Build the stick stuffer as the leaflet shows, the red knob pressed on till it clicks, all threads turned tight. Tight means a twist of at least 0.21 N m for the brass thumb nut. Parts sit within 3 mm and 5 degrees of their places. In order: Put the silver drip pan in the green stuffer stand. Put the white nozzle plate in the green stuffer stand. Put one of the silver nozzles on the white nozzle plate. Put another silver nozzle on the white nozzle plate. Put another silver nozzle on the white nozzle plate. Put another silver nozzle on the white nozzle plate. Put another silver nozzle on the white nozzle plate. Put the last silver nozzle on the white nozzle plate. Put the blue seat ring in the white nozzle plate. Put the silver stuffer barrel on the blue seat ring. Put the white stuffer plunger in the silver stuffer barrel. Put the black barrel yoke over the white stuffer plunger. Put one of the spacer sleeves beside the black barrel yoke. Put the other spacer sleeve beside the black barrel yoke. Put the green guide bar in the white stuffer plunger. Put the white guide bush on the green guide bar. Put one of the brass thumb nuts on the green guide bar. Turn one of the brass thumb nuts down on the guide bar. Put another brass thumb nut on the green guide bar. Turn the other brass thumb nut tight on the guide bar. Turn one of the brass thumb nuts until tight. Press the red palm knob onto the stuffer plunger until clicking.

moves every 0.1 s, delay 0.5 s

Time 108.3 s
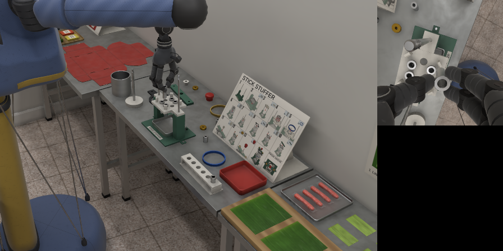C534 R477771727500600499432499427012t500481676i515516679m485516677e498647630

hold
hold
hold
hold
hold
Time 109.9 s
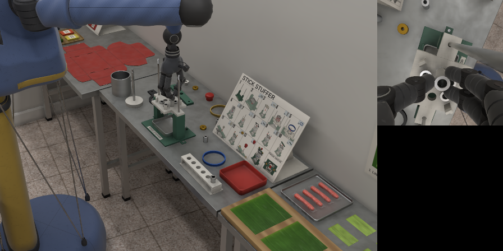C534 R483785732500600497432498426012t500481676i515516679m485516677e502653640

hold
hold
hold
Rt500503499i500496498m500498499
Rt500499500i500499500m500499500
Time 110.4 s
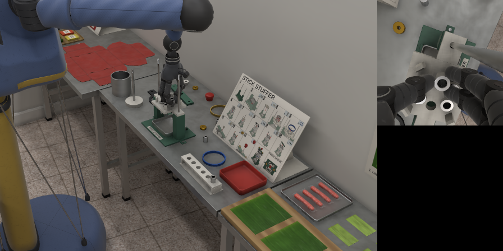C534 R483793732500600497432498426012t500482676i515516679m485516677e503658642

Rt500498500i500501500m500501500
Rt500497500i500503500m500503500
R499500501t500496500i500504500m500504500
Rt500491501i500510499m500509500
Rt500488501m500510500
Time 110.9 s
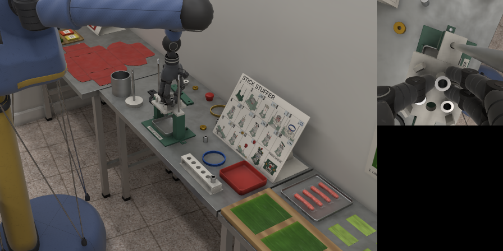C534 R483793732501600497432499426012t500482676i515517679m485517678e503658642

Rt500488502i500506500m500510501
Rt500489502i500502500m500504501
Rt500491502m500500501
Rt500491502i500499500m500499500
hold
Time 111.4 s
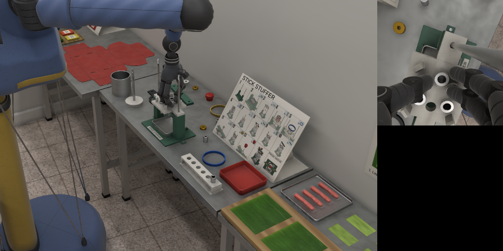C534 R483793732501600497432499426023t500478675i515524678m485523677e503658642

Rm500499500
Rt500494502m500499500
hold
R500495501t500490502i500504500m500503500
R500485501t500489502
